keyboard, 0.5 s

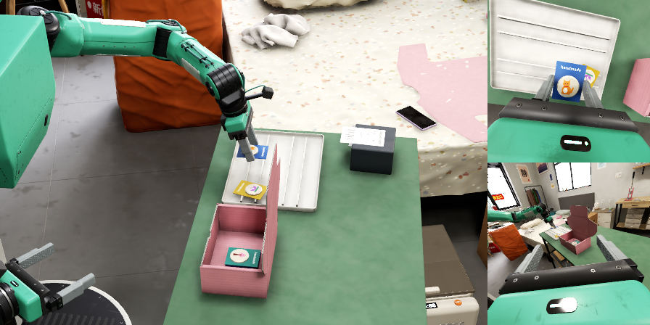R -338 993 1044, 68 7 73, 73 -1 -69, 110. L -4 1188 1669, 31 95 -4, -15 1 -99, 57. Base. Camera 1290, -1 59 80, 100 2 0

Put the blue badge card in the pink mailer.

L> a9 r15 s115 x10
